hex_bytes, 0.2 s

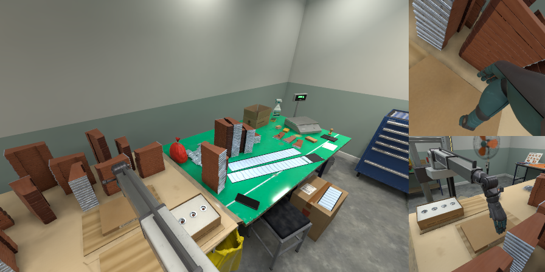R -513 790 734, 10 98 -15, -57 18 80, 93, tips 15 -7 122, 21 102 120, 4 103 123, -13 103 119, -28 100 99. Base. Camera 904, 0 48 88, 100 0 0

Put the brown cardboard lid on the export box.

825806807800800800000800800800800800800800800800800800800800800800800802800
